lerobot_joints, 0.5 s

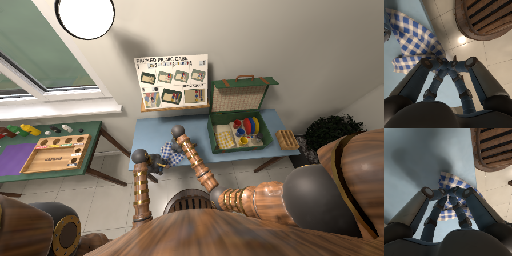R joints -82 9 56 96 -8 -101 -90, 502 23 70, 0 0 -100, -41 91 0, 8, tips 0 -12 179, 13 1 179, 0 15 180, -15 0 179. L joints 12 -21 -10 122 7 -98 19, 389 183 77, 5 -18 -98, -93 -37 2, 2, tips 0 11 174, 11 -1 175, 2 -11 174, -9 1 173. Torso joints 555. Base. Camera 102 -8 1006, 53 -7 -84, -13 -99 0
{"right_j1.pos": -81.7, "right_j2.pos": 9.1, "right_j3.pos": 56.1, "right_j4.pos": 96.1, "right_j5.pos": -7.5, "right_j6.pos": -101.2, "right_j7.pos": -89.7, "right_grip.pos": 4, "right_thumb_x.pos": 0.0, "right_thumb_y.pos": -12.2, "right_thumb_z.pos": 179.2, "right_index_x.pos": 12.7, "right_index_y.pos": 1.2, "right_index_z.pos": 179.3, "right_middle_x.pos": 0.1, "right_middle_y.pos": 15.2, "right_middle_z.pos": 179.6, "right_ring_x.pos": -15.3, "right_ring_y.pos": -0.4, "right_ring_z.pos": 179.3, "left_j1.pos": 12.0, "left_j2.pos": -21.5, "left_j3.pos": -9.5, "left_j4.pos": 121.6, "left_j5.pos": 6.9, "left_j6.pos": -97.7, "left_j7.pos": 19.5, "left_grip.pos": 1, "left_thumb_x.pos": 0.0, "left_thumb_y.pos": 11.2, "left_thumb_z.pos": 174.4, "left_index_x.pos": 11.4, "left_index_y.pos": -1.2, "left_index_z.pos": 175.0, "left_middle_x.pos": 2.0, "left_middle_y.pos": -10.7, "left_middle_z.pos": 174.0, "left_ring_x.pos": -8.7, "left_ring_y.pos": 1.3, "left_ring_z.pos": 173.2, "t1.pos": 554.9, "forward.pos": 0.0, "left.pos": 0.0, "turn_left.pos": 0.0}

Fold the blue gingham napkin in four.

{"right_j1.pos": -75.7, "right_j2.pos": 17.5, "right_j3.pos": 53.0, "right_j4.pos": 89.5, "right_j5.pos": -14.3, "right_j6.pos": -99.7, "right_j7.pos": -95.0, "right_grip.pos": 9, "right_thumb_x.pos": 0.0, "right_thumb_y.pos": -16.6, "right_thumb_z.pos": 179.0, "right_index_x.pos": 17.5, "right_index_y.pos": 0.2, "right_index_z.pos": 179.0, "right_middle_x.pos": 0.2, "right_middle_y.pos": 17.3, "right_middle_z.pos": 179.2, "right_ring_x.pos": -17.5, "right_ring_y.pos": -0.4, "right_ring_z.pos": 179.0, "left_j1.pos": 12.1, "left_j2.pos": -21.0, "left_j3.pos": -8.8, "left_j4.pos": 121.0, "left_j5.pos": 8.9, "left_j6.pos": -97.3, "left_j7.pos": 17.3, "left_grip.pos": 0, "left_thumb_x.pos": 0.0, "left_thumb_y.pos": -10.4, "left_thumb_z.pos": 158.5, "left_index_x.pos": -22.6, "left_index_y.pos": 0.0, "left_index_z.pos": 146.9, "left_middle_x.pos": 0.0, "left_middle_y.pos": 21.1, "left_middle_z.pos": 148.1, "left_ring_x.pos": 22.1, "left_ring_y.pos": -0.2, "left_ring_z.pos": 148.2, "t1.pos": 554.9, "forward.pos": -0.1, "left.pos": 0.1, "turn_left.pos": 0.0}
